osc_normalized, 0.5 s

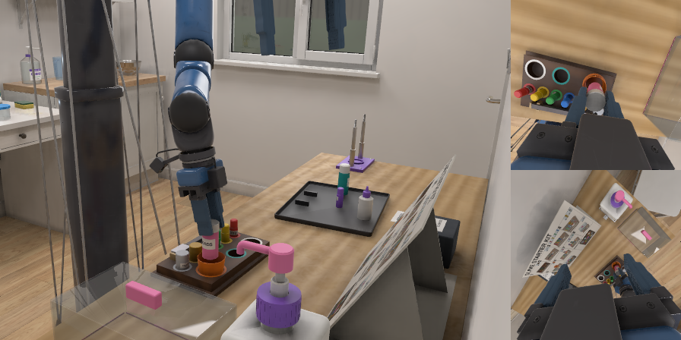R 731 -84 483, 15 3 -99, -36 -93 -8, 94. L 497 -55 123, 21 8 -98, 34 -94 0, 32. Base. Camera 1193 -606 517, -69 66 -30, 68 73 4

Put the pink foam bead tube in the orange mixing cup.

[0.000, 0.000, 0.000, 0.000, 0.000, 0.000, -1.00, 0.001, -0.001, -0.236, 0.000, 0.000, 0.000, 0.42, 0.000, 0.000, 0.000]
